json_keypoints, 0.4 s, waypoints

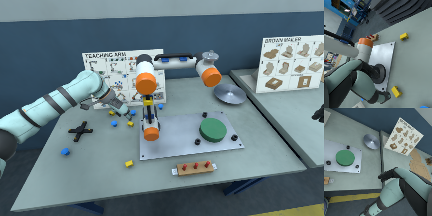R 338 -350 326, -28 19 -94, 77 -53 -34, 81, tips 13 -10 103, 18 89 104, 3 90 105. L 556 166 93, 25 3 -97, 38 92 12, 26, tips 13 -13 104, 13 -65 106, 5 -36 62. Base. Head 0 36. Camera 174 -4 552, 69 0 -72, 0 -100 0
{"right": {"points": [372.0, -373.4, 438.3, 299.2, -323.6, 342.7, 377.2, -377.3, 308.4], "thumb": [12.6, -10.4, 103.3], "index": [17.8, 89.0, 104.3], "middle": [3.4, 89.6, 105.3]}, "left": {"points": [525.9, 162.5, 209.1, 564.3, 186.5, 95.7, 547.0, 144.7, 90.2], "thumb": [12.6, -12.6, 104.2], "index": [13.0, -65.2, 105.8], "middle": [5.1, -36.2, 62.0]}, "base": [0.0, 0.0, 0.000], "head": [0.001, 0.628]}

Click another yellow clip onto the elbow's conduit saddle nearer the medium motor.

{"right": {"points": [371.7, -371.1, 439.3, 299.1, -321.6, 343.3, 377.0, -375.4, 309.3], "thumb": [12.6, -10.3, 103.3]}, "left": {"points": [525.8, 164.4, 208.9, 564.2, 188.2, 95.4, 547.0, 146.3, 90.0], "thumb": [12.5, -12.4, 104.2], "middle": [5.1, -36.2, 62.1]}, "base": [39.7, -53.4, 0.115]}
